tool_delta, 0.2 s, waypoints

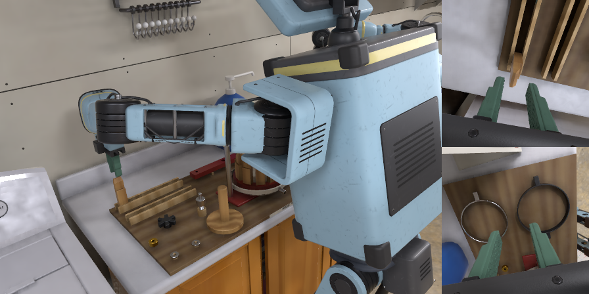R 355 420 1376, 0 100 -1, 64 -1 -77, 38. L -376 519 1013, -1 100 1, 63 1 -78, 30. Base. Camera 679, -3 42 91, 100 8 0

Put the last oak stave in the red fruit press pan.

R500500500 L502500526500500500496 B500500500
